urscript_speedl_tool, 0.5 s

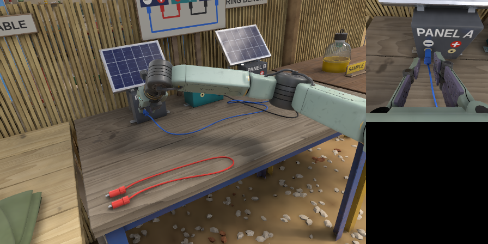R -167 328 794, -36 64 68, 88 -1 47, 28. Base. Camera 412, -4 45 89, 100 10 0

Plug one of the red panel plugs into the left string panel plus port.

speedl(in_tool([-0.059, -0.043, -0.111, 0.43, 0.04, -0.49]), a=5)
rq_move(195)
set_base([0.000, 0.000, 0.000])
